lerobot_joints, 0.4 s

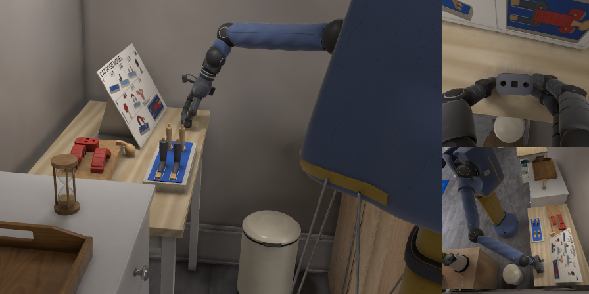R joints 56 46 -57 59 -64 -11 143, 952 -509 30, 29 21 -93, 58 -81 0, 66, tips 0 -47 176, 15 42 178, -15 42 178. Torso joints 840. Base. Camera -240 1052 801, 50 -76 -41, -82 -57 6
{"j1.pos": 55.6, "j2.pos": 46.1, "j3.pos": -57.4, "j4.pos": 59.1, "j5.pos": -64.2, "j6.pos": -11.4, "j7.pos": 143.4, "grip.pos": 44, "thumb_x.pos": 0.0, "thumb_y.pos": -47.3, "thumb_z.pos": 176.2, "index_x.pos": 15.2, "index_y.pos": 41.5, "index_z.pos": 177.7, "middle_x.pos": -15.2, "middle_y.pos": 41.6, "middle_z.pos": 177.8, "t1.pos": 839.8, "forward.pos": 0.0, "left.pos": 0.0, "turn_left.pos": 0.0}

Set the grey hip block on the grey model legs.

{"j1.pos": 56.1, "j2.pos": 46.4, "j3.pos": -57.2, "j4.pos": 59.5, "j5.pos": -65.1, "j6.pos": -11.3, "j7.pos": 143.3, "grip.pos": 34, "thumb_x.pos": 0.0, "thumb_y.pos": -25.5, "thumb_z.pos": 172.2, "index_x.pos": 15.2, "index_y.pos": 23.7, "index_z.pos": 174.7, "middle_x.pos": -15.2, "middle_y.pos": 23.8, "middle_z.pos": 174.8, "t1.pos": 840.0, "forward.pos": 0.0, "left.pos": 0.0, "turn_left.pos": 0.0}
